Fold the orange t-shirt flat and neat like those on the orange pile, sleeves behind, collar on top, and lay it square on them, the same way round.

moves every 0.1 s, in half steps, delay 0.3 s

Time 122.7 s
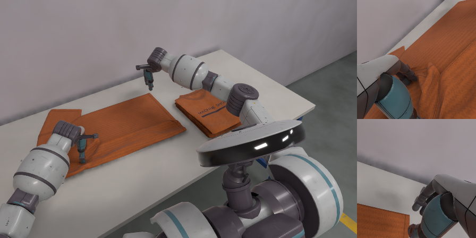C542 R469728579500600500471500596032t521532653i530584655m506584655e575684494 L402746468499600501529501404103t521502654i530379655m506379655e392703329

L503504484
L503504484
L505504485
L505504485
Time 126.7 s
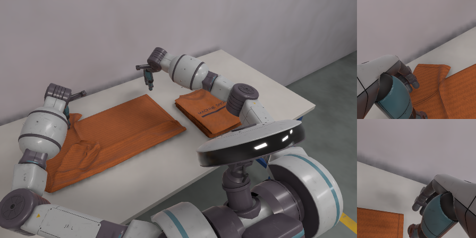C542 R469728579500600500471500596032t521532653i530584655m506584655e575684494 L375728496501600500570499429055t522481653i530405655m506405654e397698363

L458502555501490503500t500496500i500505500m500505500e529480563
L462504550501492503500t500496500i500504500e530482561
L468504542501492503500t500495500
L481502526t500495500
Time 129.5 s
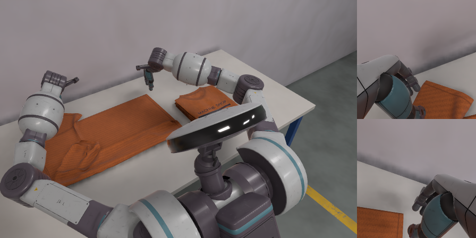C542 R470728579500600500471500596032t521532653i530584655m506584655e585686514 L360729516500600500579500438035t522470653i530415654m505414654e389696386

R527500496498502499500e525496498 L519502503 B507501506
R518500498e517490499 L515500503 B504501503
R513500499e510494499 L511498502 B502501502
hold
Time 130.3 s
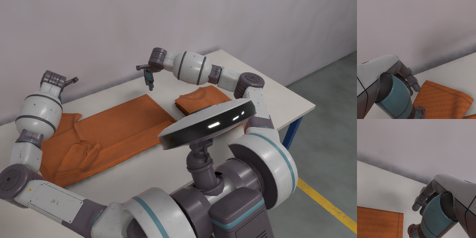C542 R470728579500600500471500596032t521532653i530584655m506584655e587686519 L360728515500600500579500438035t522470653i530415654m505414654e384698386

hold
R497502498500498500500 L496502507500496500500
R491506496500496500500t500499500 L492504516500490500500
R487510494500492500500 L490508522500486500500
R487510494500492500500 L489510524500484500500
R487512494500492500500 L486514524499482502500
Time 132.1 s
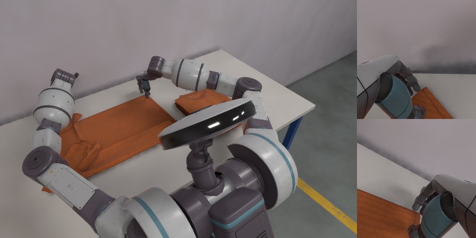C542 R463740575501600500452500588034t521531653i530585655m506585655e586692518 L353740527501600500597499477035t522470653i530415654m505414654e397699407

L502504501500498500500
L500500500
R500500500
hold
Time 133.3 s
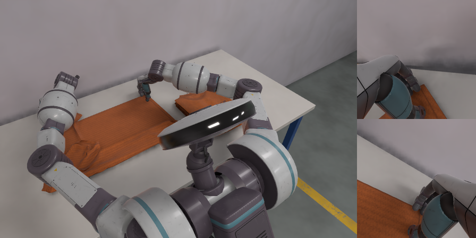C542 R463745576500600500448500585034t521531653i530585655m506585654e587693518 L353746527500600500599500485035t522470653i530415654m505414654e399700409

L499510502
L499510502
Lt500501500m501499500
R499510502
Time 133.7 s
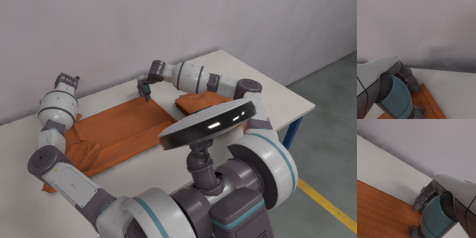C542 R463745575500600500448500585035t521530653i530585655m506585654e586693518 L353747527500600500599500485035t522469653i530415654m505414654e399700409

Rm500501501
Rt501499501 Lt499501500
Ri499501500
hold
Lm500500501
Rt502499500m500502500
Ri501500500 Lm499499501
hold
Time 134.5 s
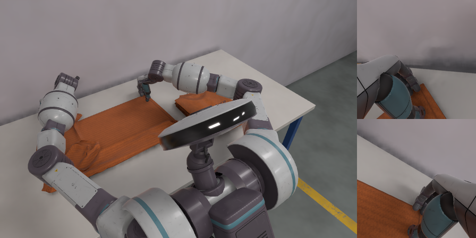C542 R463745575500600500448500585035t521531654i529586655m506585654e586693518 L353747527500600500599500485035t521470653i530415654m506414654e399700409

Rt502498500m500502501
L500510500499500497500
R500510500498500499500t501501500i500499500m500501501 L500510500499500494500t500499500i500501500m500501500
Rt500503500m499500500 Lt500497500
R501510498t500510498i500494499m500498499 L502508501t501491498i500506499m500503499
R502510497t501518495i500489497m500494498 L504508501t502483496i500511498m500506499
R503510495t502524493i499484496m501492498 L506510499t502476493i500516496m501508498
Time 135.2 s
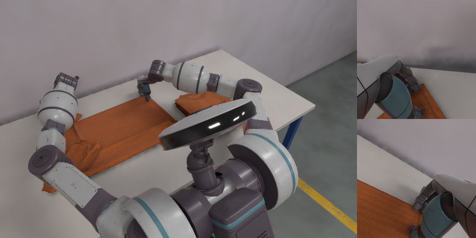C542 R463745575500600500448500585035t522531653i530586654m506586654e586693518 L353747527502600500599498485034t521470653i530415654m506415654e400700410

R502508497t502519494m500493498 L506508499i500513496m501507498
R502506497i500492498m500495500 L504506501t501487496i500509497m500506499
R502506497t500507498i500494499m500496500 L504504501i500506498m500504500
R503506495t500508498i500493498m500496500 L506506499t501492498i500507498m500503500
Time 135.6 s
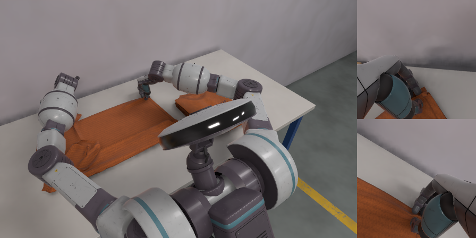C542 R463746575501600500448500585006t523550648i529573652m506579652e587694518 L354747527502600500599498485005t523450648i530428652m506422652e399701409

R503508495t501509498i500492498m500496500 L506506499t501491498i500509498m500503500
R502508494t501510497i500491497m500496500 L504506501t501491497m500503500
R501510496t501510497i500489497 L504508501t501490497i499511497m500504500
R502510497498500499500t501511497m500497500 L506510502t501489496i499511496m500504499
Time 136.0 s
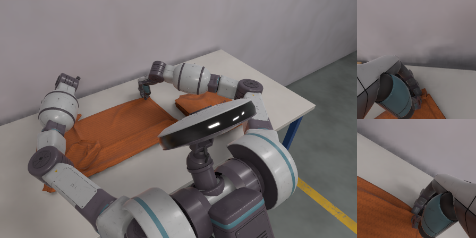C542 R464746574500600500448500585000t523553648i529572652m506574651e588694518 L355748527502600500599498485000t523447648i530429652m506427651e399701409

R502510497t501511496i500488496m500497499 L506510502i499512496m500504499
R503510495t501512496i499487496m500496499 L506510502t501488495
R503512495t501512495 L504508501m500503500
R502512497 L506510499i500513496
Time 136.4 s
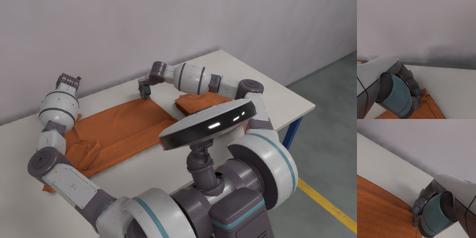C542 R464746573500600500448500585000t523554649i530572653m506571652e588694518 L356747527502600500599498485000t523447649i529429653m506430651e399701409

R501512498t501513495i500486495m500497499 Lt501487495m500503499
R501510498 L502508501m500503499
Rt501514495i500485495 Lt501486495i500513495m500504499
hold
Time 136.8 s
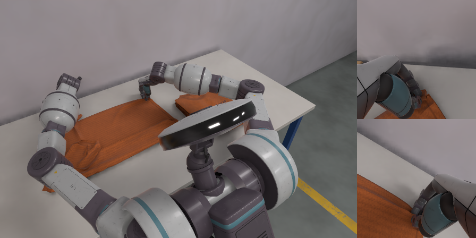C542 R465746572500600500448500585000t523554649i529572653m506569652e589694518 L357747526502600500599498485000t523447649i530430653m506432652e399702408

R500512500m500497499 L502508501t502487496
R500512500t501515494m501496499 Lt502487495i499511496m501504499
Ri500485495
Lt502487494m501505498
Li499513495
Ri499485494m500496498 L499510502t502486494
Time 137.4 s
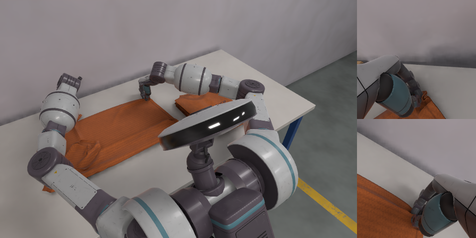C542 R465746572500600500448500585000t523554650i530572654m506568652e589694518 L357747526502600500599498485000t522444649i530433653m506432652e399702408

Rt501516493 L499508502
R500506500500500500500 L500498500499504502500m500505498
R501502498503498499500i499485494 L499486497501506503500
R502496497504498501500 L501474496499508504500
R504492498504498501500 L500466493501510506500m500505498
R504488498505498503500 L503464492501512506500
R502488497505498503500m500496499 L504466491501512506500
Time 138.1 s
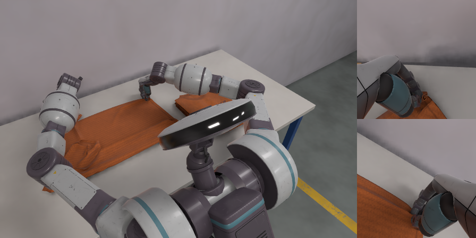C542 R465745572500600500448500585000t523553650i530571654m506568652e590694518 L357746526501600500599499483000t522445649i530433653m506432653e398702407

R503486495505498503500 L505464489501512506500
R503486495505500503500 L506462484501514506500
R506484494505500503500 L507460483503514507500e475486466
R507484493505498503500 L509460480503514507500
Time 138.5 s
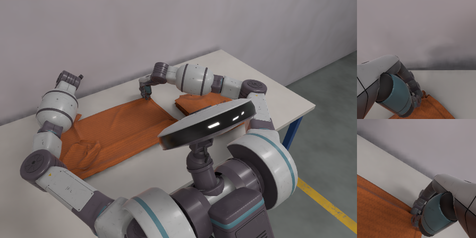C542 R465743572498600504446496584000t523553650i530571654m506568652e592694517 L358739525497600501597503476000t522445649i530433653m506433653e395700403

R507484493507498504500 L512458479503516507500
R506486492507498504500i499484494 L513458477503516507500
R508486491507498504500 L513458473504516505500
R508484491507498504500 L516458470504516505500
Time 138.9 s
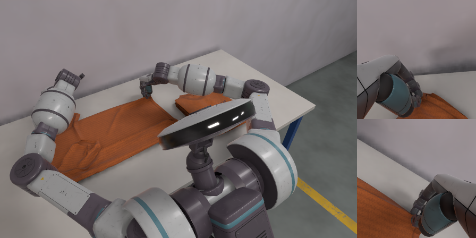C542 R466741571496600507446492584000t523553650i530570654m506567653e595693517 L359732522492600502594508468000t522445649i530433653m506433653e390698397

R509484490507498504500t501517493m500496498 L516458465503516507500
R509484487507498504500 L519460465503518507500e476488450
R513484487507498504500 L521462461504518508500e475488444
R513486487507498504500 L522462460506518506500e476490443
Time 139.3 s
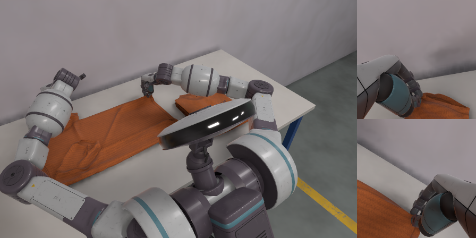C542 R468737569492599512445485582000t523553650i531570654m506567653e599693516 L362723516487599506589514456000t522445649i530433653m506433653e385697388

R513486485508498506500 L525466456506518506500e479498442
R513488485508498506500 L526468455506520506500e480498441
R513488485508496506500 L526472450506520506500e480496436
R514490483506496506500 L527474449506520506500e481496434
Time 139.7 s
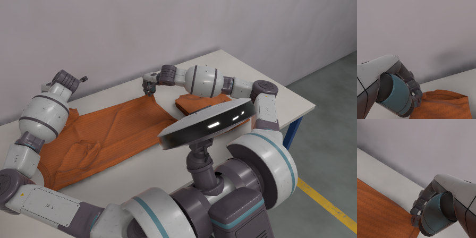C542 R470734567489598517445479581000t523553650i531570654m506567652e604693515 L366714509482598511581521446000t522445649i530433653m506433653e380695377

R515490481506498506500 L530478448506520506500e484500434
R515492481508498506500 L530484448506520506500m501505498e485502432
R514494483508498506500 L531486446507520504500e488502429
R516496484508498506500 L531490446507520504500e490502426
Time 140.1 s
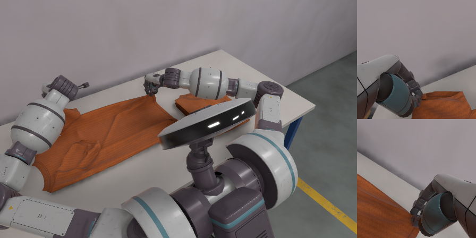C542 R472731564484596523444472578000t523553650i531570654m506567652e610693513 L371708499479596518572528436000t522445649i530433653m506433653e376694364

R515496481508498506500 L531494446508520506500e492500422
R516500480507498504500 L531500446508520506500
R515502481506498506500 L534506446507520504500
R514502483507498507500 L532508449508520503500
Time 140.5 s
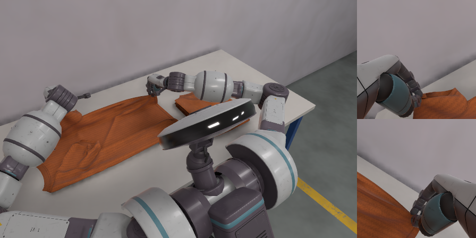C542 R475729560480594528444466575000t523553650i531570654m506567652e616693512 L378705489478594526561534428000t522445649i530433653m506433653e373695349

R516504484508498506500e529500488 L531514451508520503500
R515506481508496506500e527496489 L529516450508520503500
R514504483508496506500e525502488 L530520452508520503500
R512508482506498506500e522508488 L529524454509520504500
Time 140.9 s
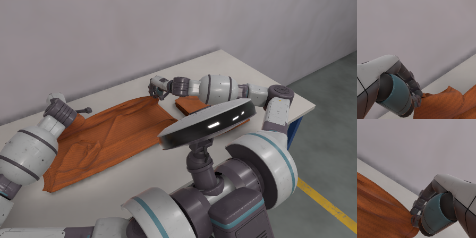C542 R478729556475591532445459573000t523553650i531570654m506567652e621695509 L385705478478591534548541423000t522445649i530433653m506433653e373696333

R510510485506498506500 L526528457509520504500
R512512486507498504500 L525532459509518501500
R512512486507498504500 L523532462509518501500
R512512486506498506500 L521534466509518501500
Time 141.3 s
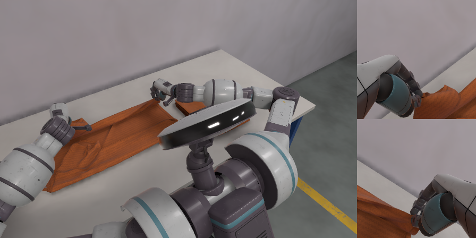C542 R481730553471588537445453569000t523553650i531570654m506567652e627695507 L391708469480588543536547419000t522445649i530433653m506433653e374696317

R509514487507498507500 L521536468509518501500
R508514491508498506500 L519538472507518500500
R507516490507498504500 L517540475507518500500
R507514490504498505500 L513540477509516501500
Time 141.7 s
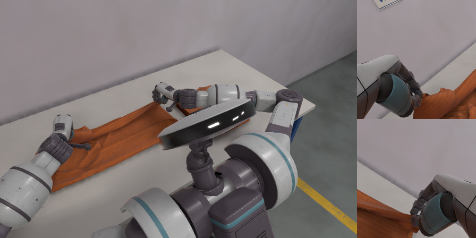C542 R483732550467585540446448566000t522553650i531570654m506567652e631697505 L397715461484585551524553419000t522445649i530433653m506433653e377696303

R507514490506498506500 L513542480509516501500
R506514492507498504500 L512540482507516500500
R504516493505498503500 L510540485507514500500
R503514495505498503500 L508538488507514500500
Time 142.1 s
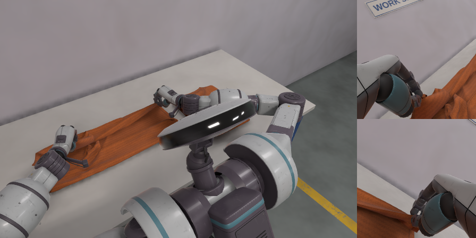C542 R484735548463582544447443563000t522553650i531570654m506567652e634699503 L400722456490582557514558420000t522445649i530433653m506433653e381696293

R503516495504498505500 L507538490506514499500
R502514497504498505500 L506534492504512501500
R502514497505500503500 L506534492504512501500
R501512498505500503500 L504534493506512499500
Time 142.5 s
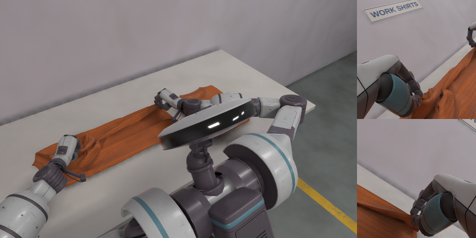C542 R485737547460579546448439560000t522553650i531570654m506567652e636701501 L403730453496578562506562422000t522445649i530433653m506433653e383696287

R501510498504498505500 L502530497506510499500
R501510498 L501526498506508499500
R501506498503500502500 L503516499503506499500
hold
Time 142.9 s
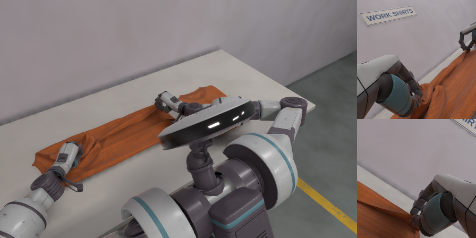C542 R485740546458576549449436557000t522553650i531570654m506567652e637703500 L405737451501576565499565424000t522445649i530433653m506433653e384698285

hold
hold
hold
hold
